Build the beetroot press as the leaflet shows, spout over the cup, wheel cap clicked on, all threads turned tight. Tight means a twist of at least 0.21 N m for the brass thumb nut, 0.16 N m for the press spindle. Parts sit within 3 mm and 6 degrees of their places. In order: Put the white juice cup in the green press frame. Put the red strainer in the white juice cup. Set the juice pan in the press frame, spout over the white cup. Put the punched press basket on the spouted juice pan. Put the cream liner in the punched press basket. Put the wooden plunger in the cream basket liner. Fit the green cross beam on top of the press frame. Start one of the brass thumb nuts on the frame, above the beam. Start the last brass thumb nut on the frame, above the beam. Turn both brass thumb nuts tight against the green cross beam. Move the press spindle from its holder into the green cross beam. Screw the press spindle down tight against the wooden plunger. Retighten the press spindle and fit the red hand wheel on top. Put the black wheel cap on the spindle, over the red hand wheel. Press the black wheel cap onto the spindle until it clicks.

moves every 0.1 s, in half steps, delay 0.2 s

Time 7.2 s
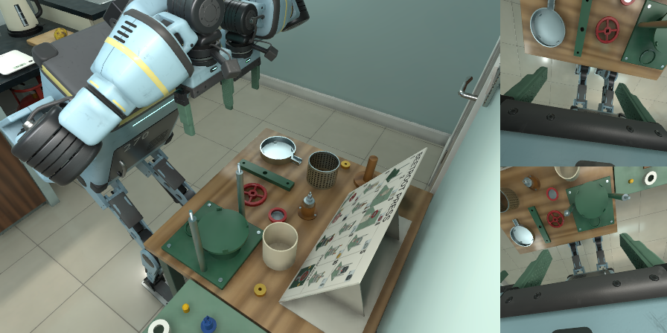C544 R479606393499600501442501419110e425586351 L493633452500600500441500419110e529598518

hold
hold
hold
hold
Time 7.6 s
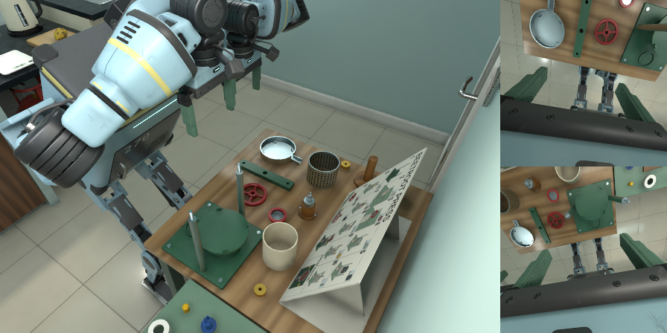C544 R479606394500600501442500419110e425586351 L493633454500600500441500419110e529598518

hold
hold
R498516484e486502486 L524506494500500500460
R495536462e470506471 L550516487
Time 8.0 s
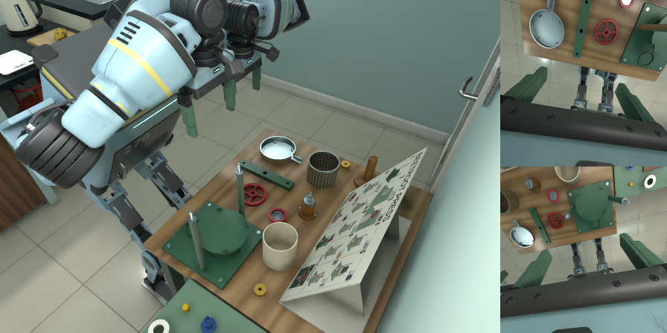C544 R479606394500600501442500419110e425586351 L493633453500600500441500419110e529598518

R490552438e460524454 L578526481
R481562420e448530446 L599534478
R474568411e435528445 L607540477
R471564409e435536447 L609544478497502497500
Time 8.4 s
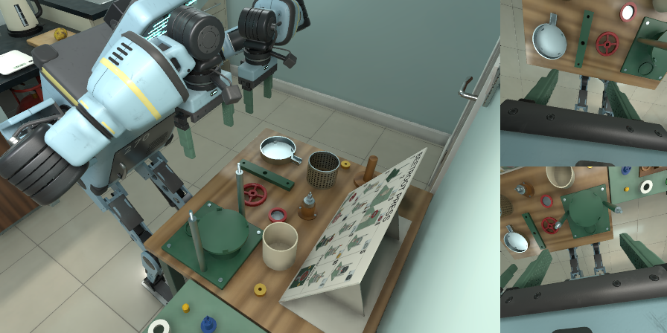C544 R476619379500600501442500419110e416590341 L512639449499600500441500419070e531605520

R467560408e438546450 L614546477490506488500
R463558407e436546456 L616546476481512476500
R460556408e433544462 L617548474475516469500
R457554406e431544467 L617546474472518468500
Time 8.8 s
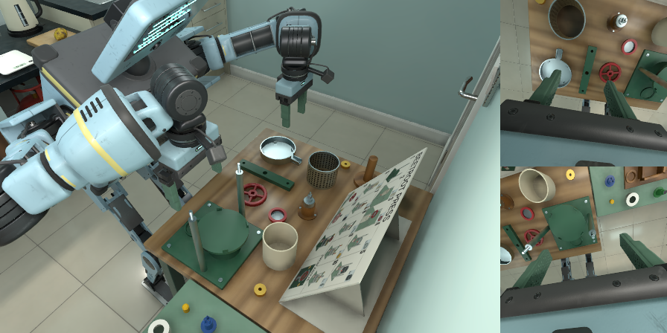C544 R468632358500600501442501419110e402600330 L537650444511599491436499423070e532613523

R455552406e431542473 L615546474471516470500
R455550406e435540479 L614548475474514473500
R456546408e437538485 L612550477483510483500
R458546413e444534489 L609552480
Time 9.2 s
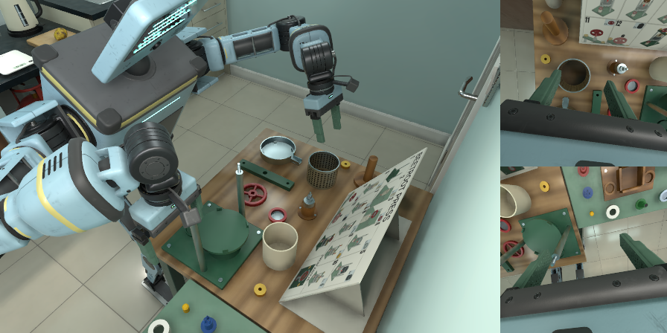C544 R458644337500600501442501419110e386609324 L562661438528591470428499431070e532621529

R466536431e459520495 L606554481
R479524453 L606554481499500497500
R492512477 L604558480
R498504493 L602556479
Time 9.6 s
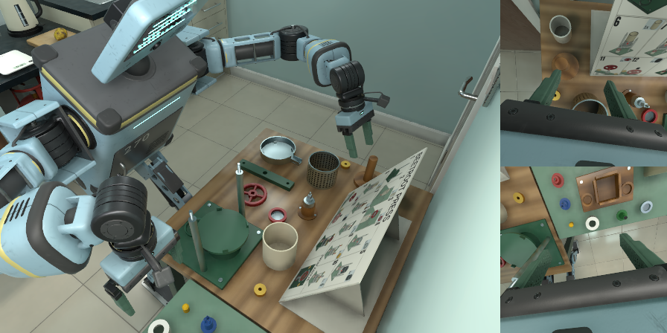C544 R452651324500600501442501419110e377614323 L585673435529591469427500432070e534627522

R500500500 L592552478e505518427
L580548477
L567540476
L550536476
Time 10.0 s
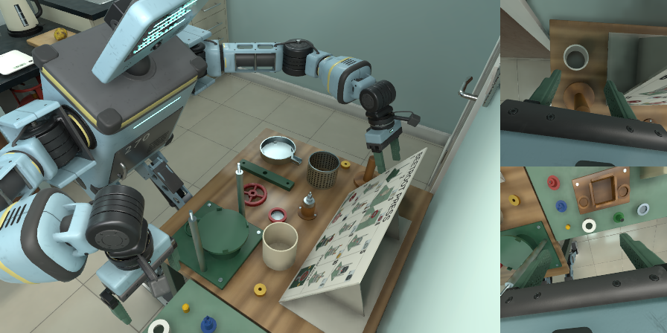C544 R452651324500600501442500419110e376615323 L604685431529591469427500432070e535632505

L531524480
L513510488
hold
hold
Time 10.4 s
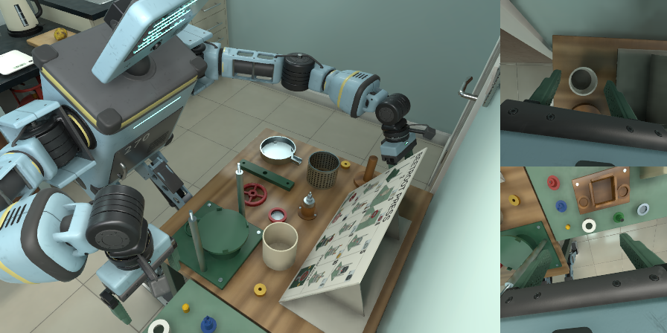C544 R452651324500600501442500419110e376615323 L610689428529591469427500431070e534635493

hold
L499524497
L497548497
L499550497
L500536500
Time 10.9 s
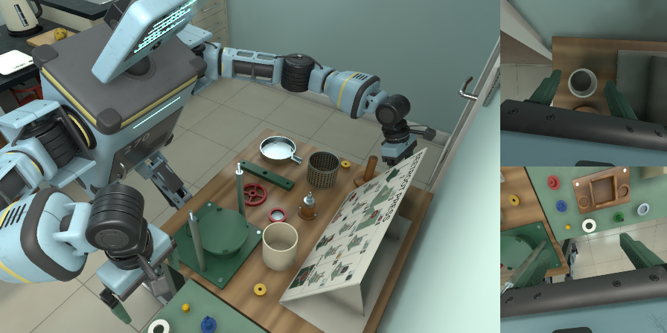C544 R451651324500600501442500419110e376615323 L610693427530590469427500431070e534638492

L500518500
L500506500
hold
hold
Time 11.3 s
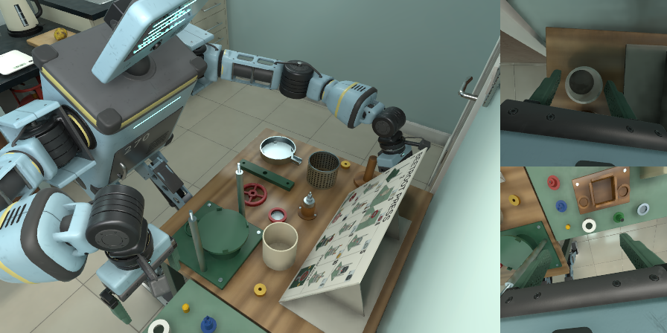C544 R452651324500600501442500419110e376615323 L610699427530590469427500431070e533640491

L500498500500500500495
hold
L500500500500500500495
L500500500500500500495
L500500500500500500495
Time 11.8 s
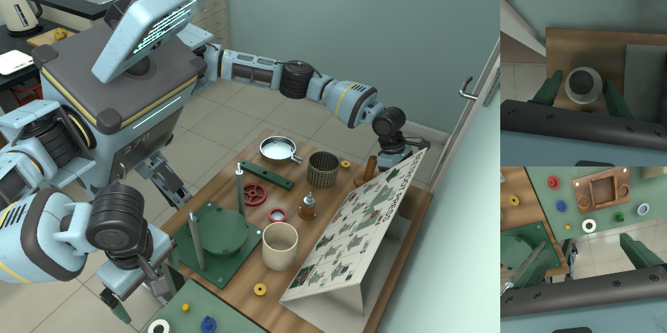C544 R452651324500600501442500419110e376615323 L610699427530590469427500431061e533640491

L500500500500500500495
L500500500500500500495
L500500500500500500495
L500500500500500500495
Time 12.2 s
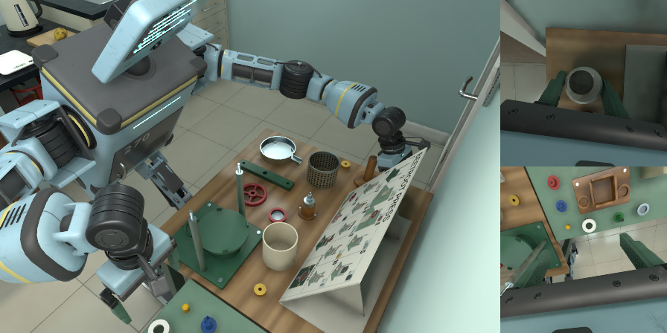C544 R452651324500600501442500419110e376615323 L610699427530590469427500431052e533640491

hold
L500496500500500500495
L498474499500500500504
L496444500
L484412502e508454535
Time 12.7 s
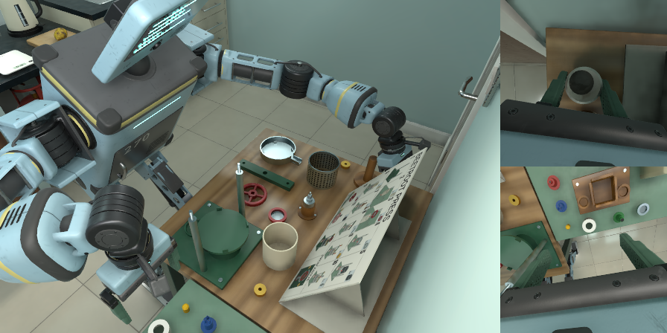C544 R452651324500600501442500419110e376615323 L609695427530590469427500431051e533639492

L470392501e508444546
L447390503e505446560
L426402504e503454563
L409420503e498462566
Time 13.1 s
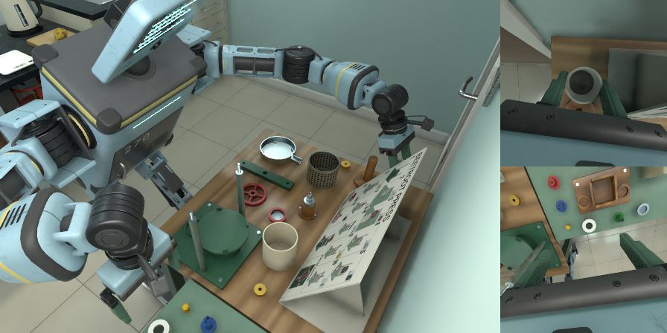C544 R452651324500600501442500419110e376614323 L601673427530590469427500431051e535629502

L394438502e496468561
L385452499
L379470498501502503500
L376480495499504502500
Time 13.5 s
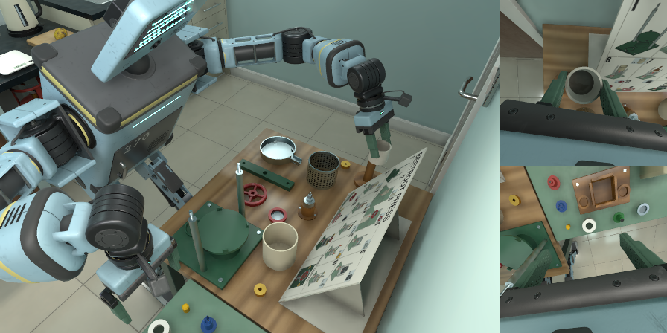C544 R452651324500600501442500419110e376615323 L577660428530590469427500431051e535621515

L374490492499508502500
L373498490500510500500e499492508
L372506487502510501500e499490497
L372514487501510503500e501494485
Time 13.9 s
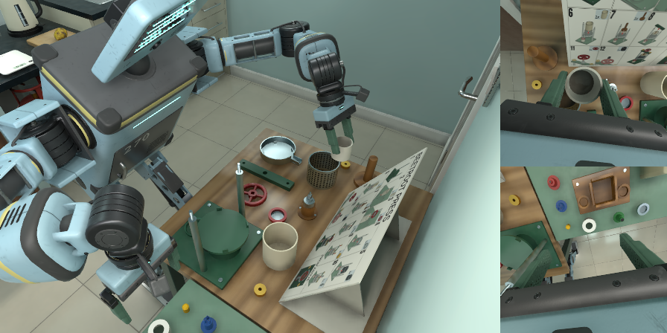C544 R452651324500600501442500419110e376614323 L549658426528590467423500436051e534620520

L373518485499512502500e502496477
L374522482499512502500e504496463
L375526480501512503500
L378530479502512501500
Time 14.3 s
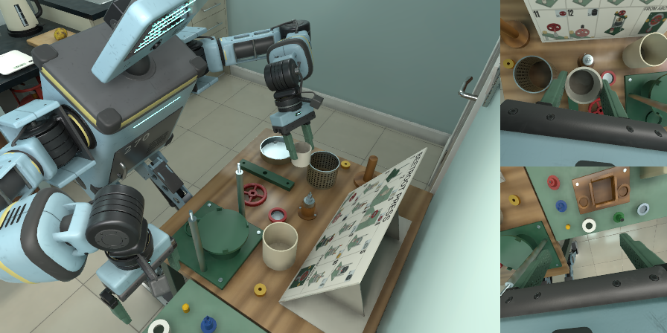C544 R452651324500600501442500419110e376615323 L521662423525590465418500442051e534618516

L380534477500512500500
L381538476499510502500
L382540474499510502500e489508399
L385542471500508500500e479506387
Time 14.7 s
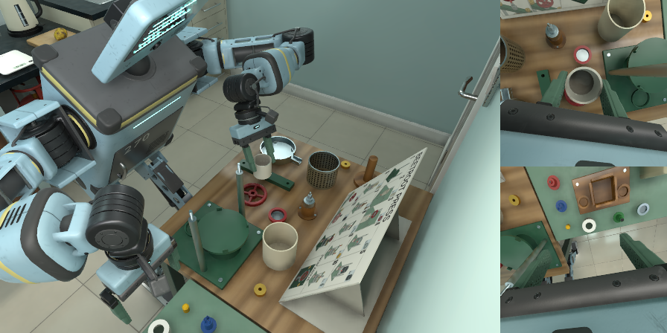C544 R452651324500600501442500419110e376615323 L498668419522590463415500448051e534620499

L388546468500506500500e471518382
L390548462e456526376
L397552456499502502500e443532380
L409554446e438534393
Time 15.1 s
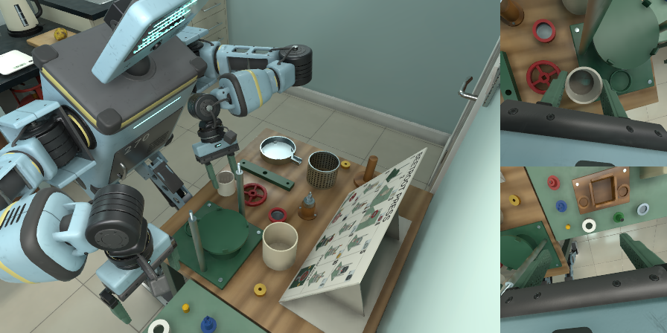C544 R452651324500600501442500419110e376615323 L473678412520590463412500452051e527623472

L424554441e438534410
L457542445e457528445
L488526454
L501512475
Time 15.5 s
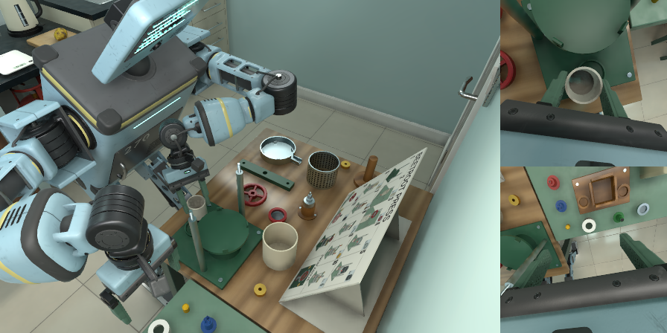C544 R451651324500600501442500419110e376615323 L457690398520591462412500452051e515630453

L501504492
hold
hold
L500508500
L499520497
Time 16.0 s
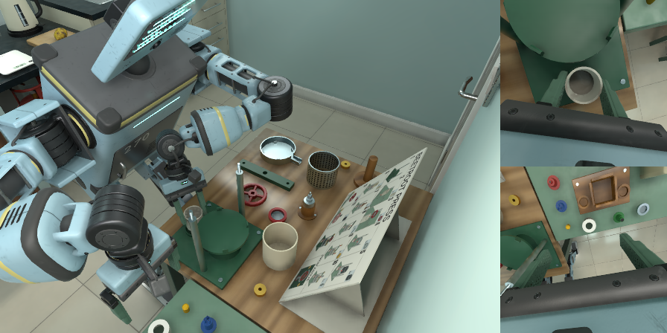C544 R452651324500600501442500419110e376614323 L457691396519590462412499453051e514632452

L499522497
L500518500
L500510500
hold
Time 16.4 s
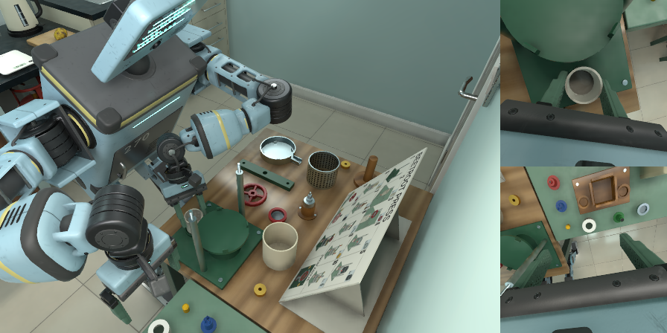C544 R452651324500600501442500419110e376614323 L457695396520591462412499453051e514634451

hold
L500502500500500500519
hold
hold
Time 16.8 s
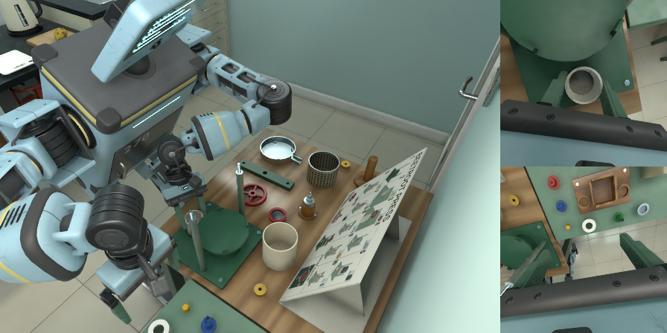C544 R452651324500600501442500419110e376614323 L457696396520591462412499452054e514634451

hold
L500486500
L500460500
L507440503
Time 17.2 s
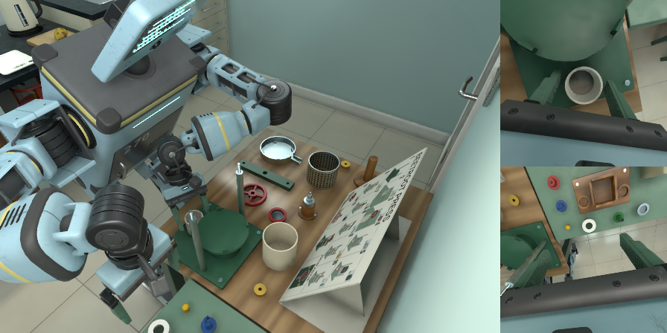C544 R452651324500600501442500419110e376614323 L457693396520591462412499452070e514634451

L522430510502500501500e518454520
L545428524506500502500e535450543
L571430538509500504500e548456570
L590438550510500506500e558468595
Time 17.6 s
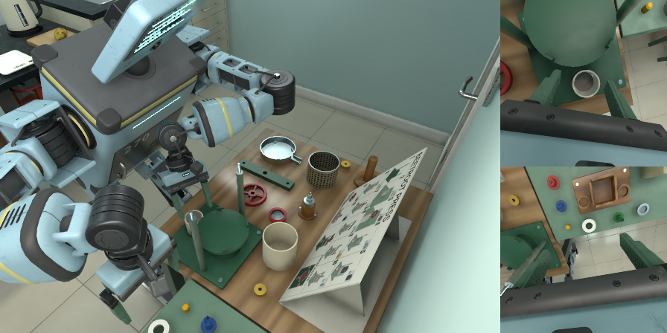C544 R451651324500600501442500419110e376615323 L462680398519591464412499453070e518625457

L598450557510500506500e555480607
L602464558512500507500e546486610
L606480560515500506500
L608502554515500506500
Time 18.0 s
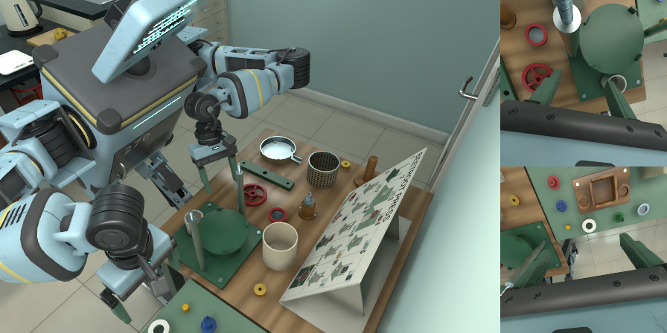C544 R452651324500600501442500419110e376615323 L486668412514595473412499453070e530620479

L605526545512500507500
L593546525512500507500
L577566502511500504500
L558578473509500504500
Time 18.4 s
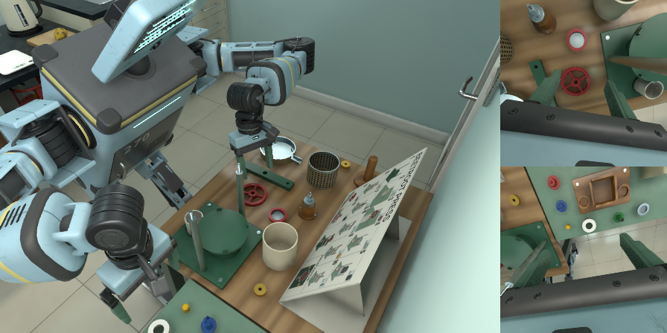C544 R452651324500600501442500419110e376615323 L505673420509598481412499453070e535625499

L537584448509500504500e493534450
L519574439506500502500
L508554445
L501530464
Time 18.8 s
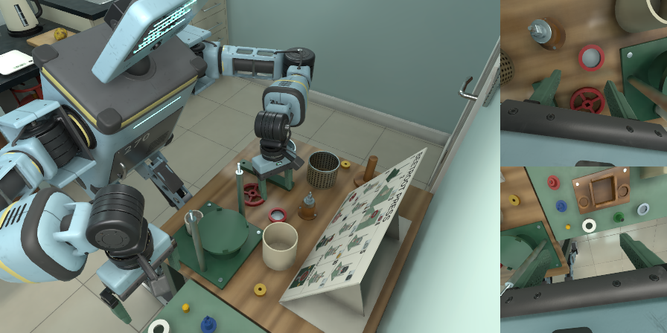C544 R452651324500600501442500419110e376615323 L515692409506599487412499453070e534633491

L498510484
hold
L498500499
hold
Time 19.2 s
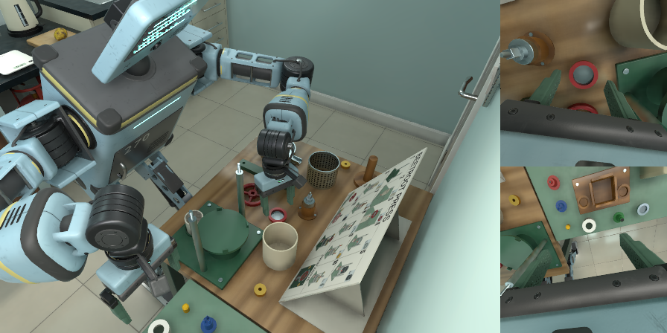C544 R452651324500600501442500419110e376615323 L515695406506599487412499453070e533635487

L500512500
L498532499
L498542499
L500536500
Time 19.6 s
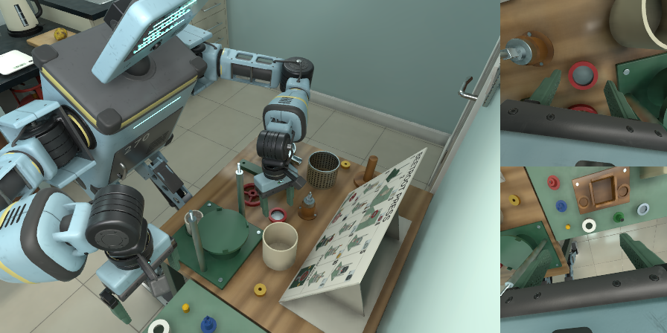C544 R452651324500600501442500419110e376615323 L514699406506599487412499453070e532637487

L500524500
hold
hold
hold
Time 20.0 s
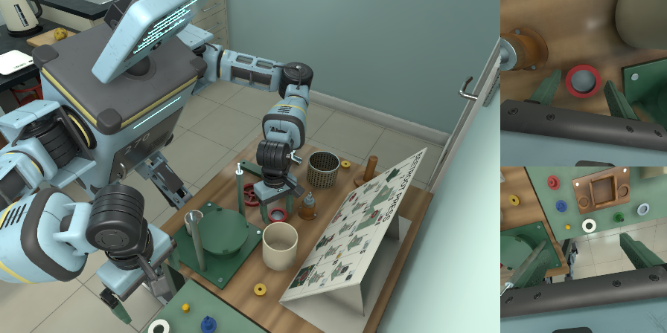C544 R452651324500600501442500419110e376615323 L514703406506599487412499453070e532640487

L500500500500500500495
hold
L500500500500500500495
L500500500500500500495
L500500500500500500495
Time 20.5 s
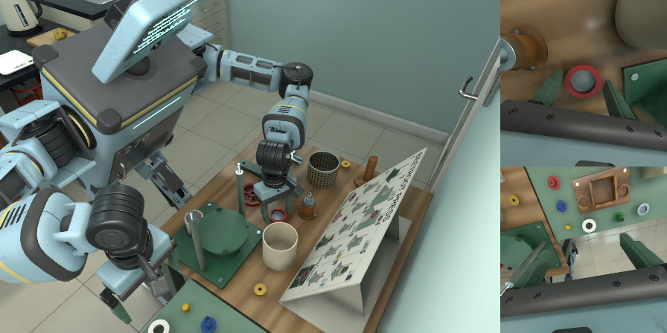C544 R452651324500600501442500419110e376615323 L514703406506599487412499453062e532640487

L500500500500500500495
L500500500500500500495
L500500500500500500495
L500500500500500500495
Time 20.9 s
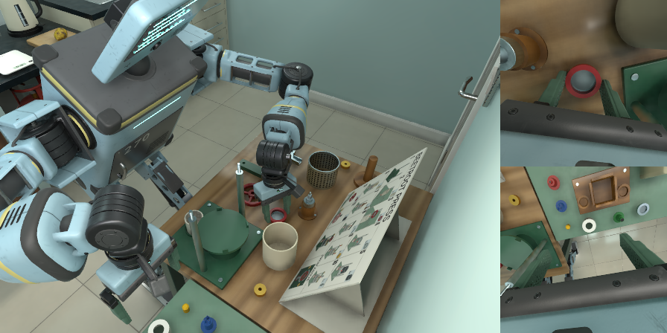C544 R452651324500600501442500419110e376615323 L514703406506599487412499453053e532640487

hold
L499488502500500500495
L500466506500500500504
L490442520e507466516
L473424541e510452530
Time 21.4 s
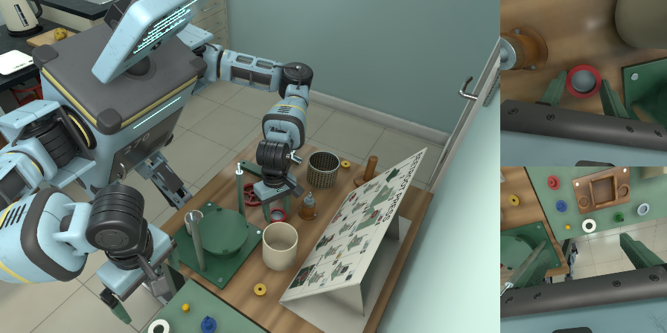C544 R452651324500600501442500419110e376615323 L514701406506599487412499453053e532639487

L452420552
L429424550
L409436536
L395450517
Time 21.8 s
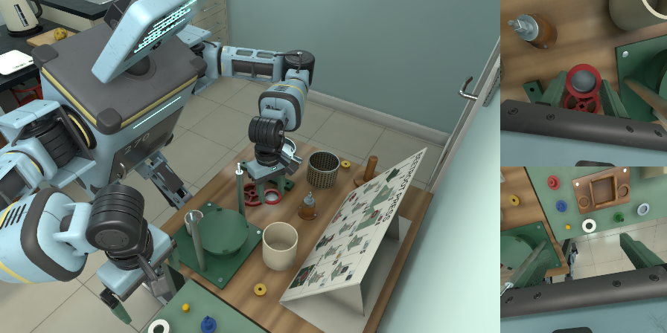C544 R452651324500600501442500419110e376615323 L507685415506599486412499453053e534629493

L385466499e479470426
L383480481
L386492463
L391506449
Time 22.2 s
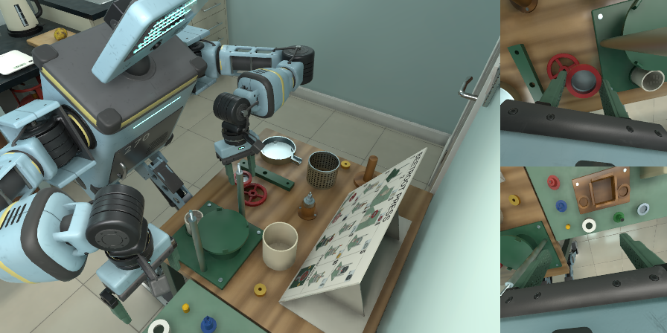C544 R452651324500600501442500419110e376615323 L480675417506599487412500453053e530623479

L403520439
L423532432
L449538438e453518437
L478538451e468514462
